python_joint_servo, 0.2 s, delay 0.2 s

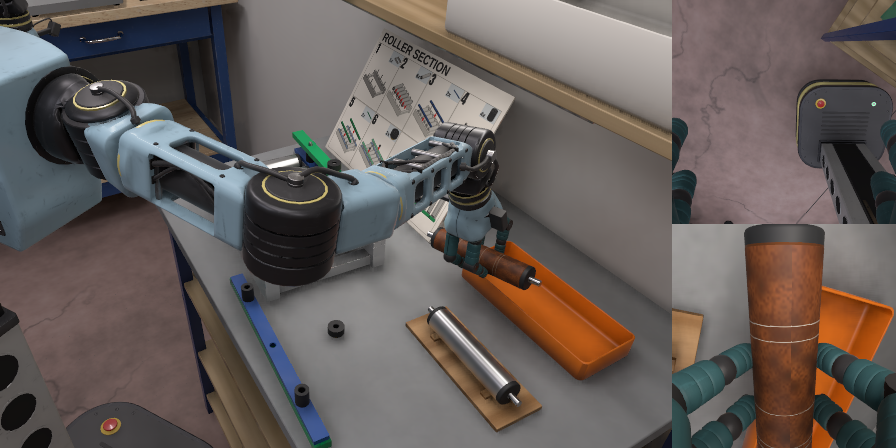R joints 100 105 -107 95 79 -65 7, 384 -624 899, 28 -16 -95, 92 -23 32, 30, tips 19 -23 130, 19 24 131, -19 23 131, -19 -23 131. L joints 107 86 -96 136 -81 97 -39, 329 290 994, 0 0 -100, 0 -100 0, 112, tips 19 66 131, 19 -66 131, -19 -66 131, -19 66 131. Torso joints 674. Base. Camera -351 -765 1482, 71 39 -59, 48 -88 0
right.servo_j([1.753, 1.832, -1.871, 1.651, 1.388, -1.140, 0.126])
right.gripper.move(0.030)
right.move_thumb(0.019, -0.023, 0.130)
right.move_index(0.019, 0.024, 0.131)
right.move_middle(-0.019, 0.023, 0.131)
right.move_ring(-0.019, -0.023, 0.131)
left.servo_j([1.873, 1.498, -1.675, 2.382, -1.412, 1.690, -0.678])
left.gripper.move(0.112)
left.move_thumb(0.019, 0.066, 0.131)
left.move_index(0.019, -0.066, 0.131)
left.move_middle(-0.019, -0.066, 0.131)
left.move_ring(-0.019, 0.066, 0.131)
torso.move(0.674)
base.move(0.000, 0.000, 0.000)

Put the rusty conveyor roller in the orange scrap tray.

right.servo_j([1.732, 1.645, -1.910, 1.171, 1.597, -1.052, 0.080])
right.gripper.move(0.016)
right.move_thumb(0.019, 0.007, 0.116)
right.move_index(0.019, -0.023, 0.099)
right.move_middle(-0.019, -0.023, 0.099)
right.move_ring(-0.019, 0.023, 0.101)
left.servo_j([1.873, 1.501, -1.675, 2.383, -1.413, 1.691, -0.680])
